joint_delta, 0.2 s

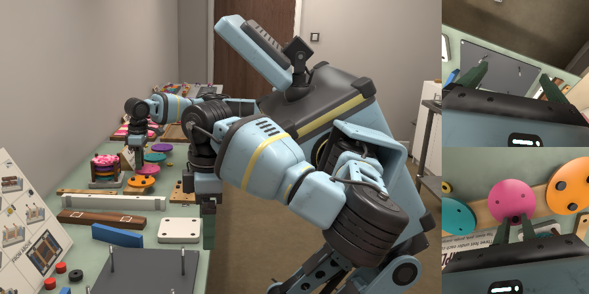R joints 111 48 -75 79 82 -96 38, 596 -353 51, 0 0 -100, 14 99 0, 25. L joints 136 76 -80 118 106 -110 45, 401 384 202, 0 0 -100, 0 100 0, 110. Torso joints 354. Base. Camera 448 1102 604, -10 -94 -32, -100 10 2

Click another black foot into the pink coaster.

R508501505507504487505500 B500500500
